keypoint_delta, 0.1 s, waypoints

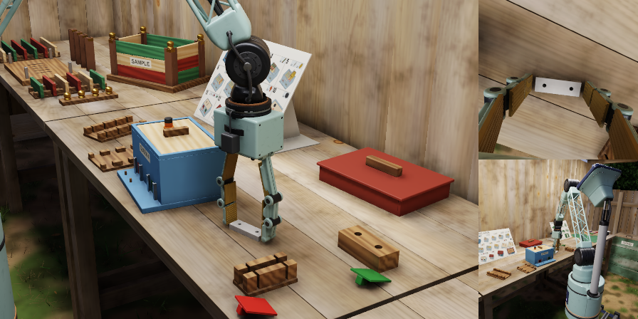R 17 607 1195, 0 100 0, 71 0 -70, 98. Base. Camera 634, 0 37 93, 100 0 0

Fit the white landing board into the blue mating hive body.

R500500500515500487485500513 B500500500
